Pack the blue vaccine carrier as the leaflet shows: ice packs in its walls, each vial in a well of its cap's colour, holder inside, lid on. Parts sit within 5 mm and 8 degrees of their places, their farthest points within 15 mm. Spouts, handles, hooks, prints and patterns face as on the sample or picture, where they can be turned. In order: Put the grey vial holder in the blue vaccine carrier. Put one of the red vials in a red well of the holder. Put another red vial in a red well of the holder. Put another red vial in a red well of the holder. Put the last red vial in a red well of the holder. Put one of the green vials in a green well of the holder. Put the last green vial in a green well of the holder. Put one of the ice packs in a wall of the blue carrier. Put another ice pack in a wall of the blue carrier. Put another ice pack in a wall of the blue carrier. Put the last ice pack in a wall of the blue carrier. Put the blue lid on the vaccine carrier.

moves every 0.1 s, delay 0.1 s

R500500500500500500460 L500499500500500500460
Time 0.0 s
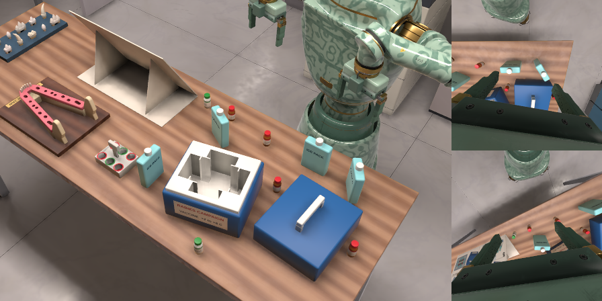C549 R529730566500600501565500424110e495685629 L587735491500600500564500423110e655700479

R500500499499500500460 L500500500499504500460
R501502498498500501460 L500502498499511501460
R501508491499500500473 L498507492499517501460
R502516481 L496513484499521500500
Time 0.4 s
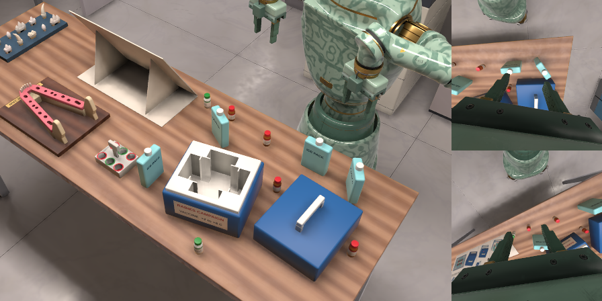C549 R529732565500600499565499424043e495685628 L586736489499600498553499415040e655702479

R503527467502500499500 L493524473501524499500
R504536456503500498500 L491534462503526498500
R505543450505500498500 L490539456504527497500
R505545448505500498500 L489540456504527498500
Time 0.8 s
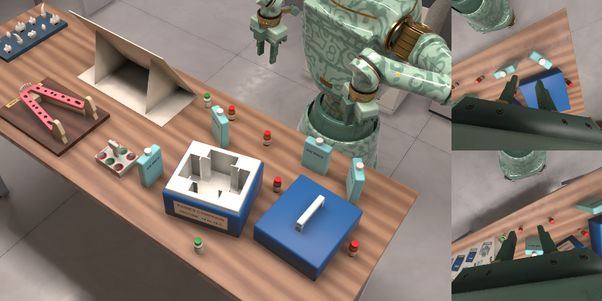C549 R531746548502600505565502424043e498692610 L583749475502600502519502402038e652711476

R504547450 L490534463502526500500
R504550452499500501500 L493524473499524503500
R503554459496500502500 L495513483497522504500
R502558467495500502500 L498506491496519504500
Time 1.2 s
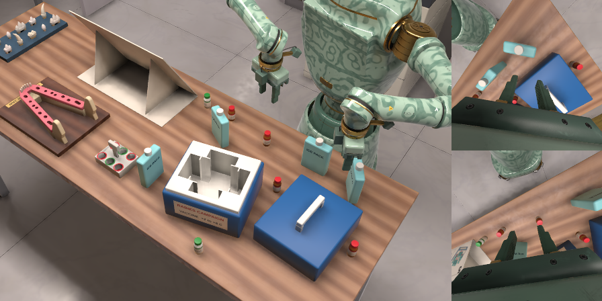C549 R532767528502600506564503424043e505705592 L580760462502600503483503402038e648719474

R501553478495500502500 L499502497497513502500
R501541489495500502500
R500525496
R500512499
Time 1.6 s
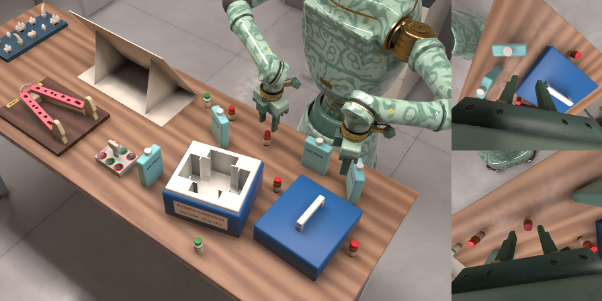C549 R533785521500600501564500423043e507716587 L579761461500600500472500404038e649721474

R501504500 L500499501
hold
hold
hold
hold
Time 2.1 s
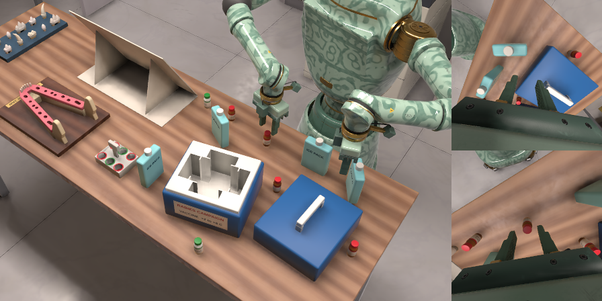C549 R533786521500600500564500423043e507717587 L579761461500600500472500404038e649721474

hold
hold
R500499501
L501499501
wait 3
R500502500
R500505500
R500511500500499501500
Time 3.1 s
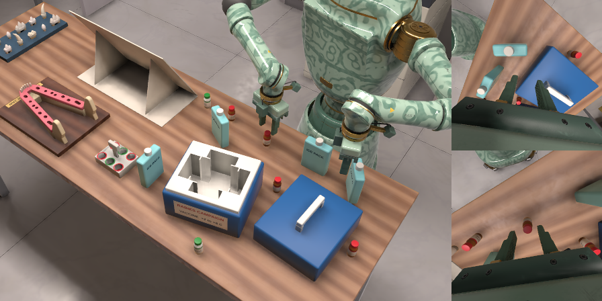C549 R533787521500600500564500423043e507718587 L579761461500600500472500404038e649721474

R500515499 L500499501
R500513499
R500507500
hold
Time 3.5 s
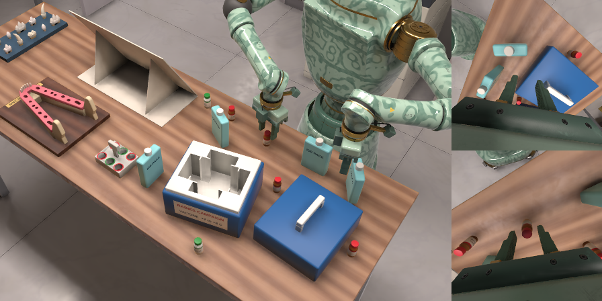C549 R532792521499600500565501424043e508721586 L579761461500600500472500404038e649721474

hold
hold
R501499500499500500472
hold
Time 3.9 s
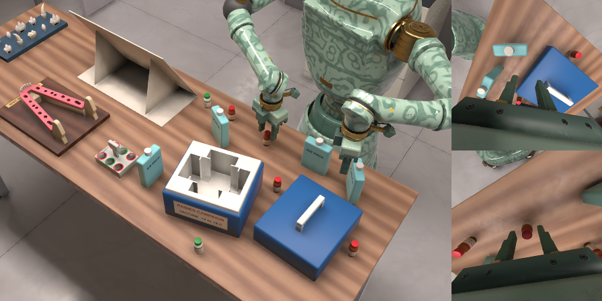C549 R533792521499600500565500424029e507721587 L579761461500600500472500404038e649721474

R500499501500500500500
R500500501
hold
R501500500500500500494
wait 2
R500500501
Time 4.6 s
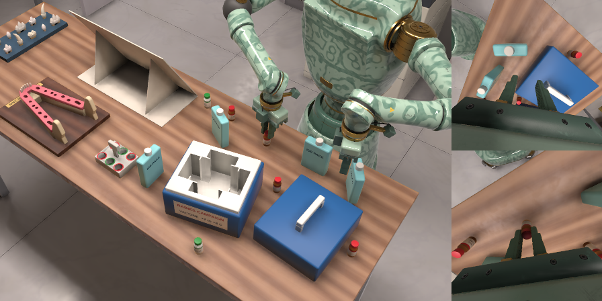C549 R533792521499600500565500424019e507721587 L579761461500600500472500404038e649721474

R500499501 L500499500
R500497501 L498499500
R500489500 L493499500
R500477500500501500500 L485499499
R499462500500502500500 L472500497
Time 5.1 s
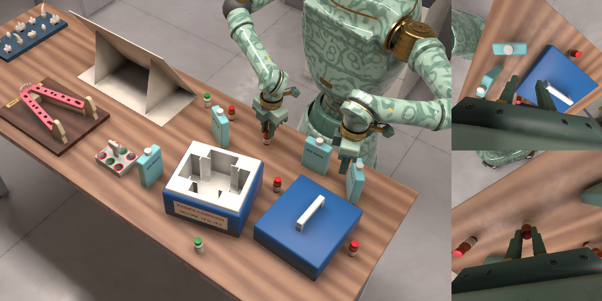C549 R533789521499600500565500424019e507718587 L577761461500600500472500404038e646720474

R498447501500503500500 L457500495
R496437502500503500500 L446499493
R493433504500503500500 L440499493
R487433505496504501500e498467516 L441499493
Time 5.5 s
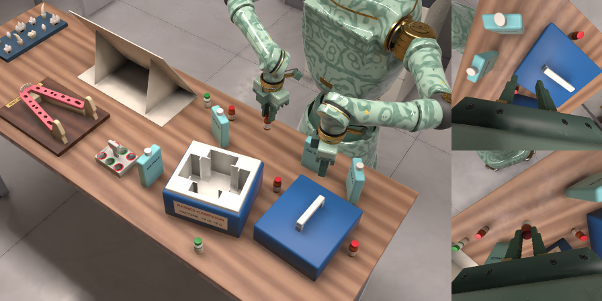C549 R531767521499600499562500421019e508703590 L558761458501600500472501404038e624719475

R481435505490504502500 L445499494
R473439506486504504500 L455499495
R466443509486505505500 L468500497
R462445510486505506500 L481500498
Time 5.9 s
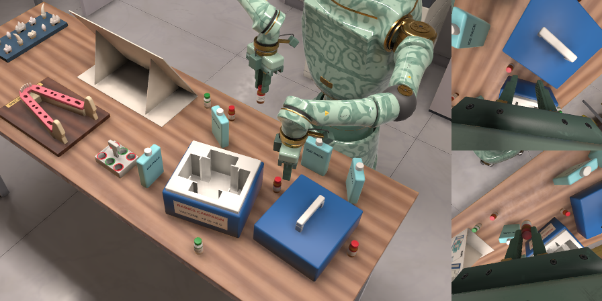C549 R522740523495599485557490418019e503691603 L537761456501600501472501404038e602719482

R462447511487504507500 L491499499
R468455510489504506500 L497499499
R477467507492504504500 L499499499
R485479504495504502500
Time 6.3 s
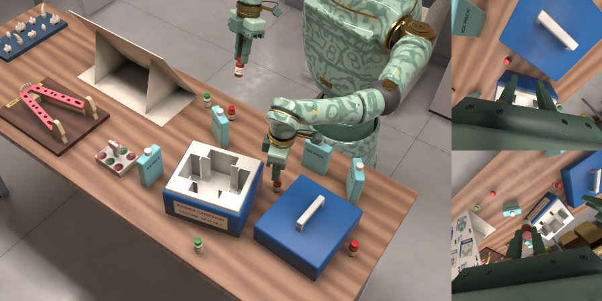C549 R507720528486594468553480418019e500684615 L534761455500600500472500404038e598719484

R492489502498503501500
hold
hold
hold
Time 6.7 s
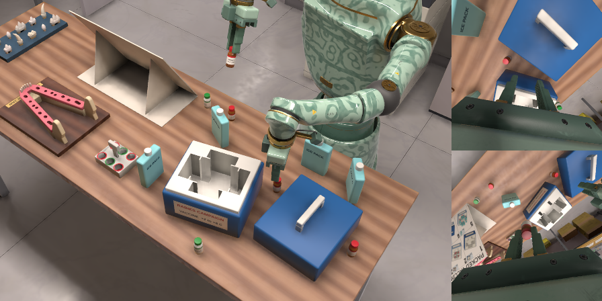C549 R504716528484593466551478417019e501683616 L533761455500600500472500404038e598719484

hold
R500499501
hold
B501499499
B503498497
L500499501 B505497496
B506496495
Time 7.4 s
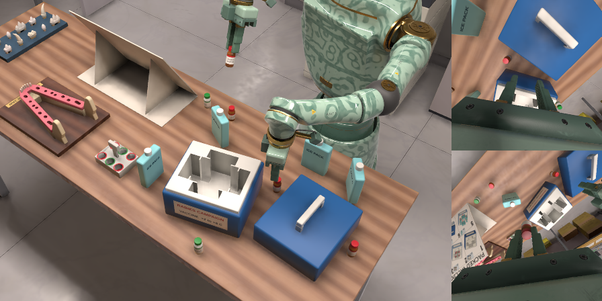C549 R503716529483593466550478416019e499683617 L532761455500600500471500404038e596719484

B508496493
B509495492
B511494490
B512492489
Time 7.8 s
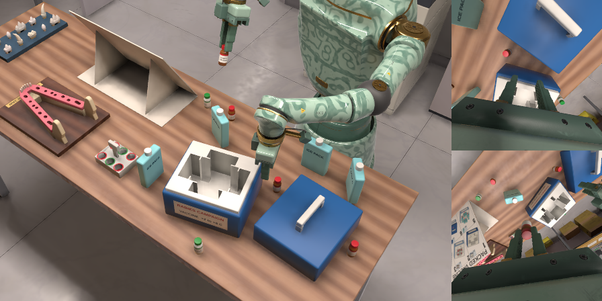C549 R497716530483593466548478415019e495683619 L525761456500600500469500405038e589719484

B513492488
B514491488
B516491486
B517490485
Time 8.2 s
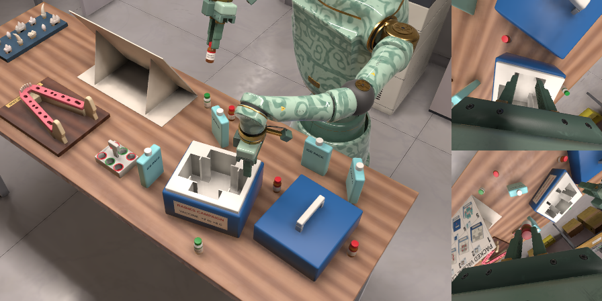C549 R488716534482593467545478414019e488683622 L512761459500600500466500406038e577719484

B517489484
B518488484
B519488483
B520488483
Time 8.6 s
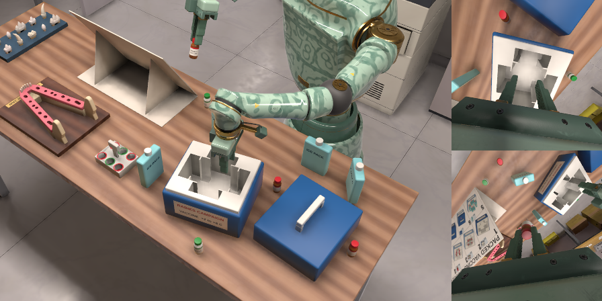C549 R475716539480593468541478412019e480683628 L496761463500600500462500408038e562718485

B520488482
B520487482
B521487481
B521487481
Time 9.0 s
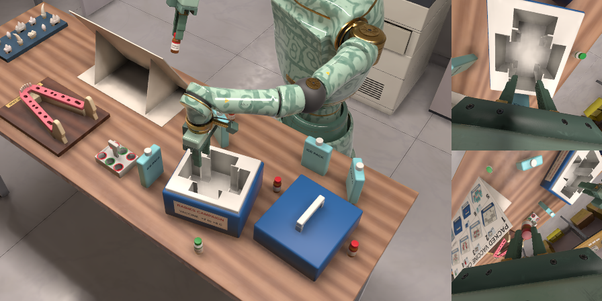C549 R461716546478593469536478409019e471683634 L478761469500600500457500410038e545719487

B521487481
B521487482
B521488482
B520488482
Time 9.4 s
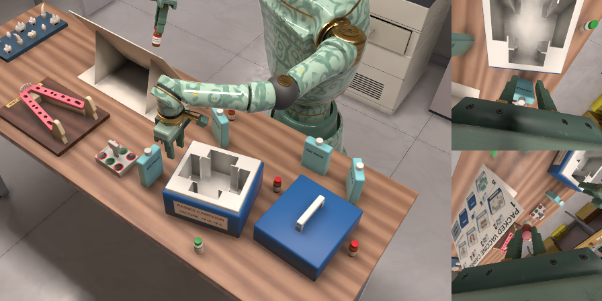C549 R447716553477593470531478408019e462683640 L460761475500600500452500412038e528718490

B519488482
B519488483
B519488483
B518489484
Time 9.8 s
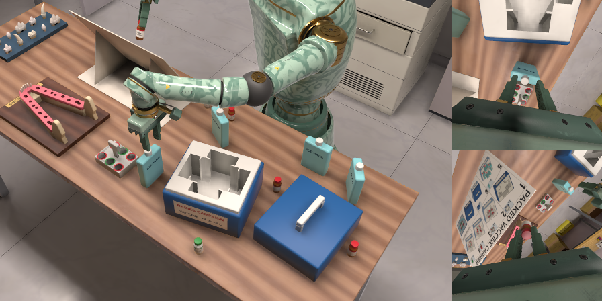C549 R435716561475593472527478406019e454683647 L443761482500600500447500415038e512718494

B517490485
R502499500 B516490486
B515491487
B513492488
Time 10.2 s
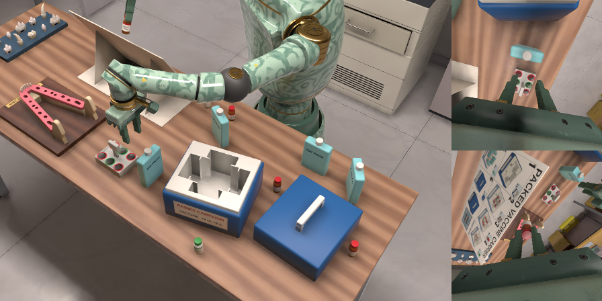C549 R424716568474593473522478405019e447683653 L430761489500600500444500417038e499719497

B512493489
B511493490
B510494491
B508495493
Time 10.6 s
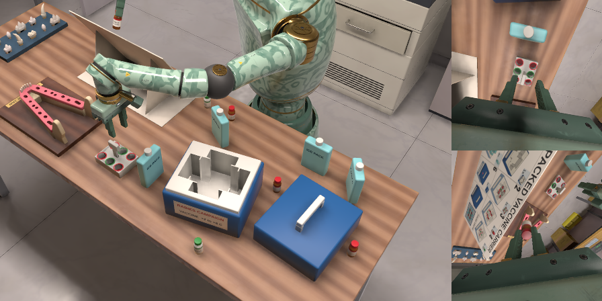C549 R417716573473593474519478404019e443683657 L420761494500600500441500419038e490719500

B506496494
B505497496
B503498497
hold
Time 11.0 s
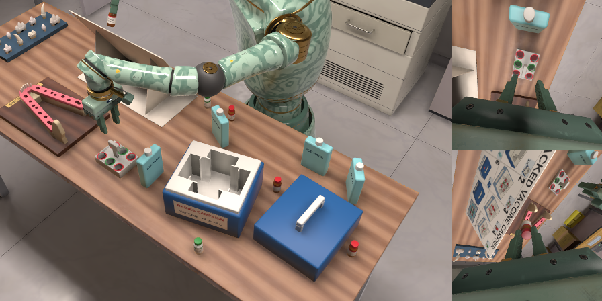C549 R414716576473593474518478404019e441683659 L415761497500600500440500420038e486718501

hold
hold
L501501500
L500504501
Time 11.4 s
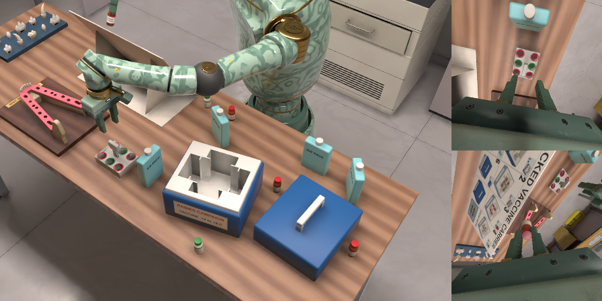C549 R414716576473593474518478404019e441683659 L415761497500600500440500420038e486719501

L499510502
L499519503500501500500
L498531504
L498539505
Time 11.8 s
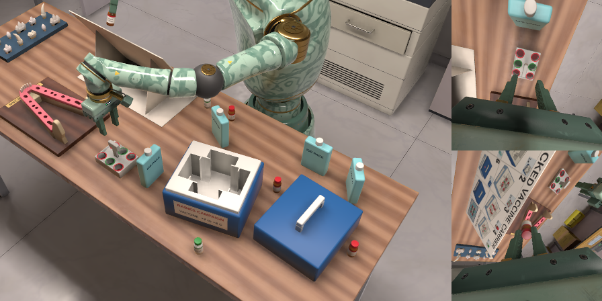C549 R414716576473593474518478404019e441683659 L414767498500600500439500421038e486723501

L498541505
L499538504
L500528502
L501518501
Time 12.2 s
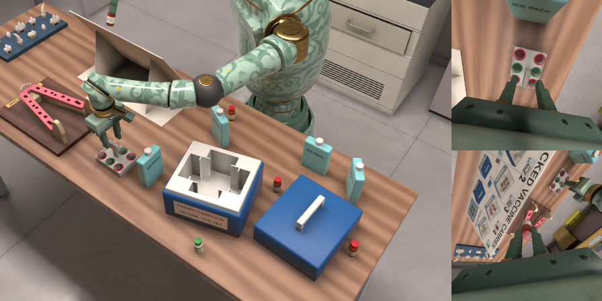C549 R413716576473593474518478404019e441683659 L413784500501600500439500421038e485732502

L501509500
L501504500
L500501500
hold
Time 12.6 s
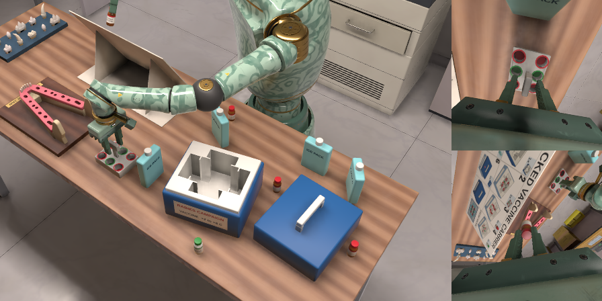C549 R413716576473593474518478404019e441683659 L413788500500600500439500421038e486733502

hold
L501499500500500501470
hold
hold
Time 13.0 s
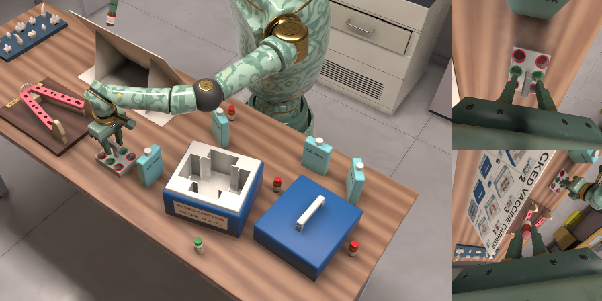C549 R413716576473593474518478404019e441683660 L413788500500600500439500421015e486733501

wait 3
L500497500
L500494500
L501485501
L502474500
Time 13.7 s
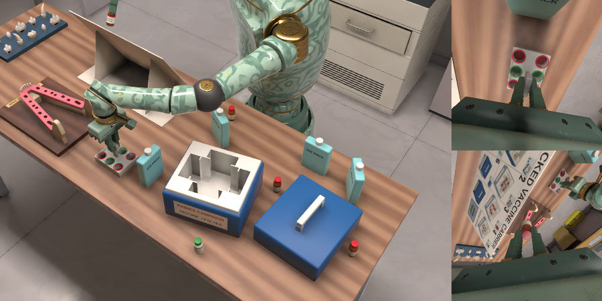C549 R413716576473593474518478404019e441683660 L413786500500600500439500421012e486732501

L504457499500498499500
L508445497500497499500
L515441494500496499500
L522444490500496500500
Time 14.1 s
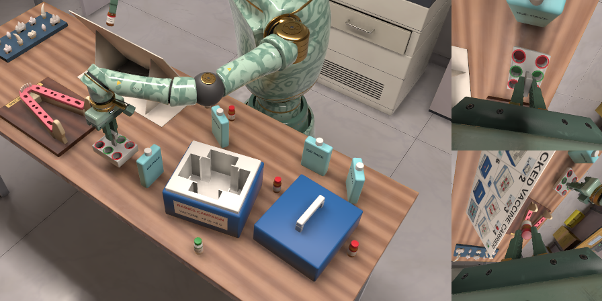C549 R413716576473593474518478404019e441683660 L415768499500600500441500419012e488722499

L530452486499495503500e531473473
L537461482498495506500
L546472478498495505500
L553481476499495503500
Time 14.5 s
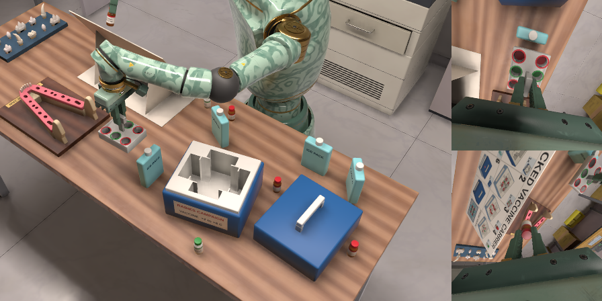C549 R413716576473593474518478404019e441683660 L428749493494600497447494415012e504713486

L557490474500494501500
L560496473500494499500
L561499473500494498500
L561500474500495498500
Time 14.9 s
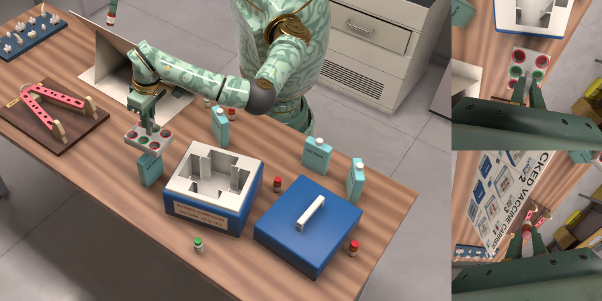C549 R413716576473593474518478404019e441683660 L452746482492600495454492411012e528714475

L561501473500495498500
L560503473500495498500
L558506475501495497500
L553509478502496496500
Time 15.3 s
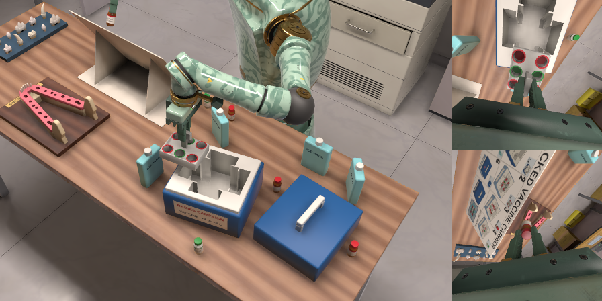C549 R414716576473593474518478404019e441683660 L477747471494600495461493408012e550718473

L538512485503497496500
L523514492504498497500
L510511497
L504505499501499499500
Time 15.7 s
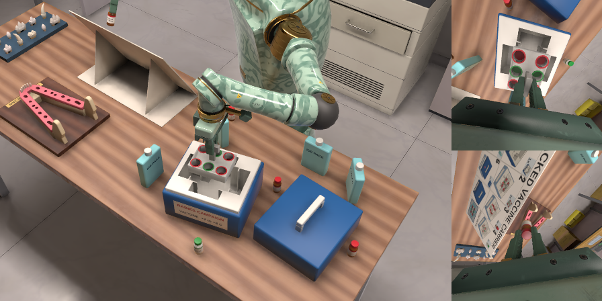C549 R413716576473593474518478404019e441683659 L491752465499600499464499407012e559721473

L501501500
hold
hold
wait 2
L500502500
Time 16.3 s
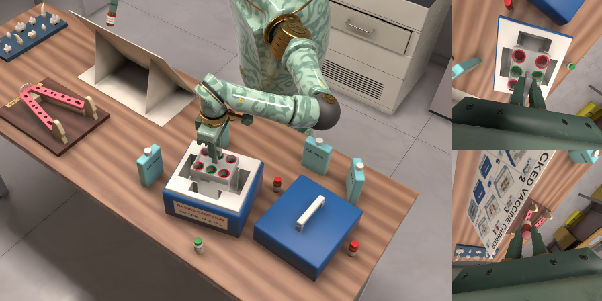C549 R414716576473593474518478404019e441683659 L491753465500600500465500406012e559721473

L500505500
L500509499500501500500
L499514499
L500523499
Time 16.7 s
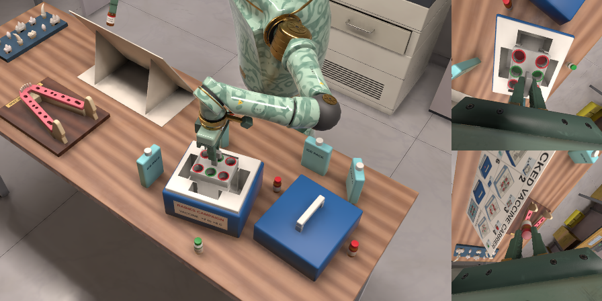C549 R414716576473593474518478404019e441683659 L491757465500600500464500407012e560722473

L501531500
L501541501
L501545501
L501539500
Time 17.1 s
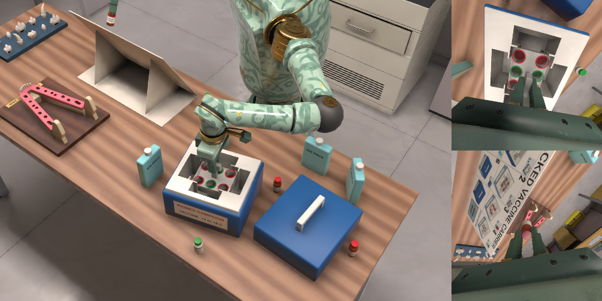C549 R414716576473593474518478404019e441683659 L491773465500600500464500407012e562724474

L501528500501500501500
L500515501
L500506501
L500501500
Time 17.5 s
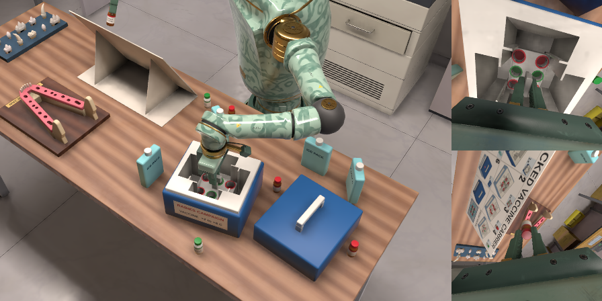C549 R414716576473593474518478404019e441683659 L491782465499600501464500407012e563725474

hold
hold
L501500500500500500514
hold
hold
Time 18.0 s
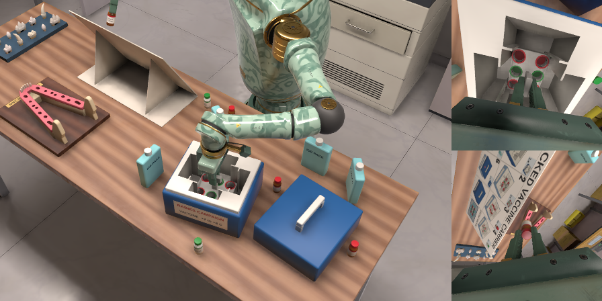C549 R413716576473593474518478404019e441683659 L491782464500600500464500407026e563725474

L500500501
L500498501
L500496501
L500488500
L500477500
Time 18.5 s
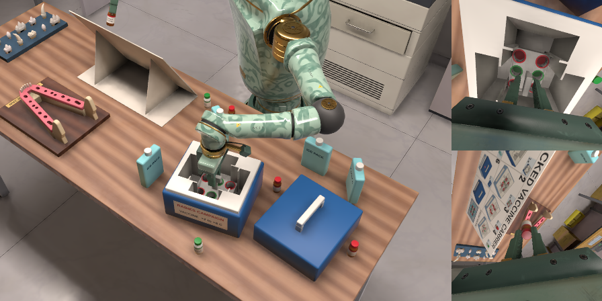C549 R413716576473593474518478404019e441683659 L491780465499600500464500407026e563725474

L497467503500503500500
L491463508500509500500
L478467517500516500518
L462476528500521499500e460488495
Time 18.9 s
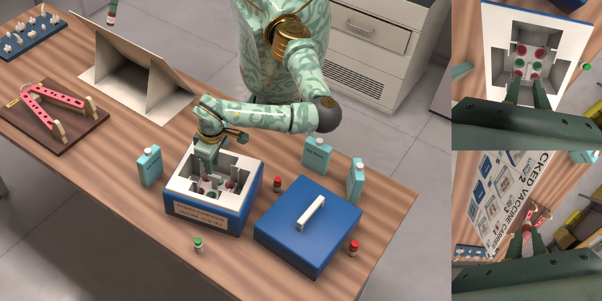C549 R414716576473593474518478404019e441683659 L486766468499600501453500412043e558723473

L452485536499524499500
L448491539499525500500
L455496535500526500500
L467497526501525501500
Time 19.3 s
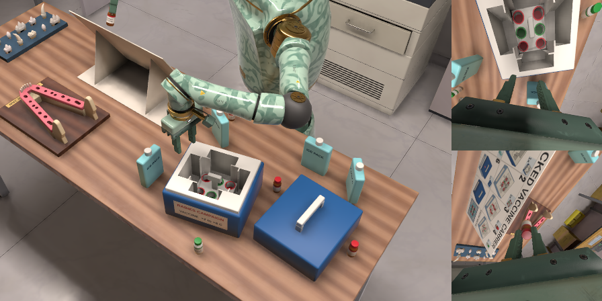C549 R413716576473593474518478404019e441683659 L466761483501600500424500435044e536719473

L480498516501523501500
L490499508500520501500
L496500504500514501500
hold
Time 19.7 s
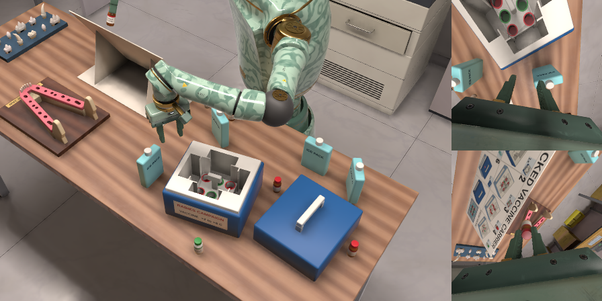C549 R413716576473593474518478404019e441683659 L460761487500600500409500459044e530719474

L501500500500501500500
hold
hold
B500502502
B499507509
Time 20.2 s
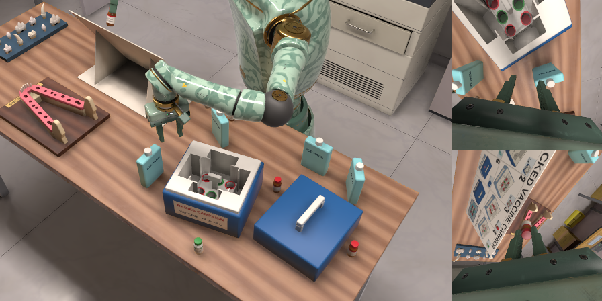C549 R414716576473593474518478404019e441683659 L460761487500600500409500459044e530719474

B497515519
B495524529
B494532539
B493538547
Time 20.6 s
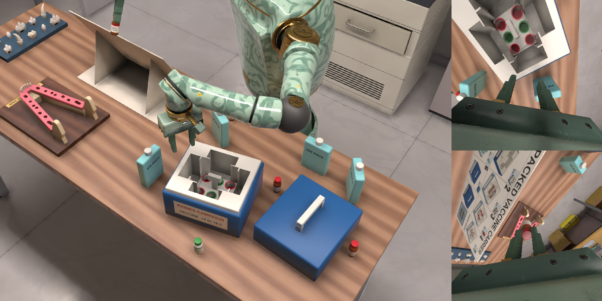C549 R422716557475593472525478406019e443683642 L475761472500600500412500452044e546719465

B491543553
B489548559
B488551563
B488553565
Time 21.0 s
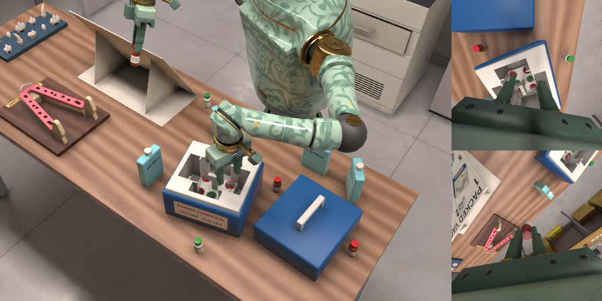C549 R445716519480593468541478411019e451683607 L512761444500600500421500438044e583719449

B489553566
B489552565
B489550562
B490547557
